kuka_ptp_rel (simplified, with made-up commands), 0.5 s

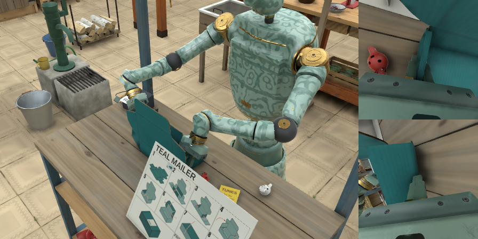R joints 54 30 -32 67 114 -97 38, 599 -191 72, 12 70 -71, 14 -72 -68, 0. L joints 71 23 -80 85 65 -91 97, 605 111 27, 48 5 -87, 10 -100 0, 9. Torso joints 309. Base. Camera 1201 858 1001, -48 -63 -61, -79 61 -1

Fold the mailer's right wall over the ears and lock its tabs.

R: PTP_REL {A1 -1.57, A2 -2.44, A3 3.30, A4 -8.98, A5 4.61, A6 0.07, A7 -9.84}
R: GRIP(62.1)
L: PTP_REL {A1 0.00, A2 0.00, A3 0.01, A4 -0.05, A5 0.00, A6 0.05, A7 -0.06}
L: GRIP(0.0)
